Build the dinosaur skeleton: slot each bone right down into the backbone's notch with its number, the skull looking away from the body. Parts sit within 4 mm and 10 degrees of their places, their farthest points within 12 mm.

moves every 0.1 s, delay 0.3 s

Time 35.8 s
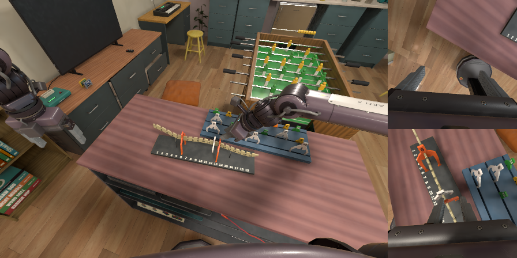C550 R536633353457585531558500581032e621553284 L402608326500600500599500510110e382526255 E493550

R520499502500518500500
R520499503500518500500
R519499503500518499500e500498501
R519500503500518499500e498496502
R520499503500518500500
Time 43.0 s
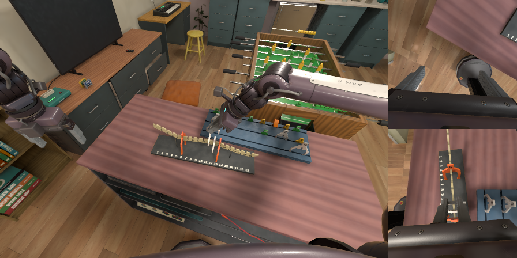C550 R521626352448585512523500597017e612550294 L402608326500600500599500510110e383526255 E493550

R500509499e495500504
R501507499
R502507499
R502506499
R502506499
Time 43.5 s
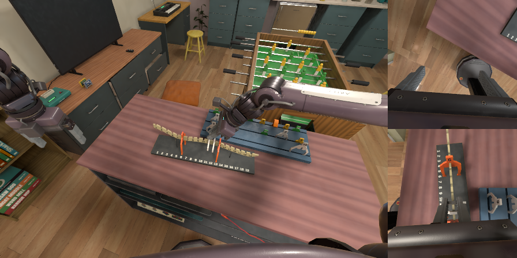C550 R521635352448585513523500597017e611553295 L402608326500600500599500510110e383527255 E493550

R501508499
R501510499
R502512499
R502506499
hold
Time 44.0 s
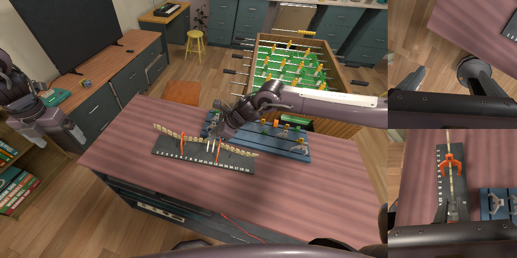C550 R520637352448584513523499597017e611554296 L402608326500600500599500510110e383527256 E493550

hold
hold
R502502498499500499511
R502500499499500499515
R502500499500500499500
hold
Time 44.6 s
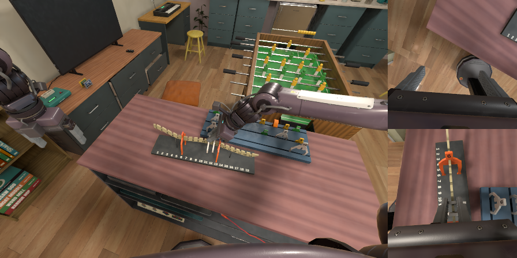C550 R520639352448584513523499597017e611555296 L402608326500600500599500510110e383527256 E493550

hold
R500498498
R500494498
R501489499500501500500
R505486499500503500500
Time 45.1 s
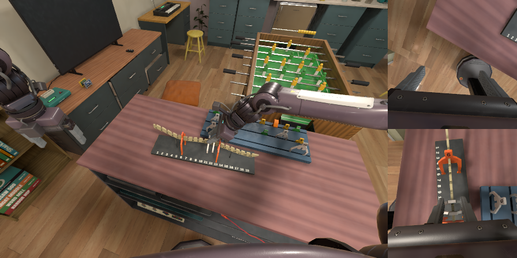C550 R521639352448585512523500597032e610555296 L402608326500600500599500510110e382526255 E493550

R510487499500507500500
R519491498500512500500
R530496497500516500500
R537499496500518500500
R541500496500518500500
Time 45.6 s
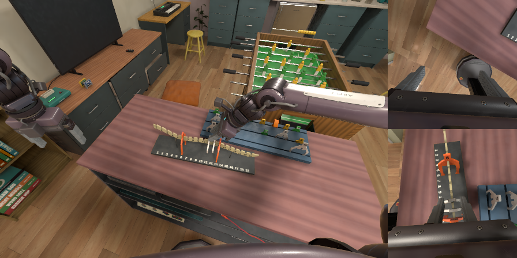C550 R523634352449585515528500596032e613553294 L402608326500600500599500510110e383526255 E493550

R542499496500518500500
R542499496500518500500
R542500496500517500500
R542500496500517500500
R542500496500518500500
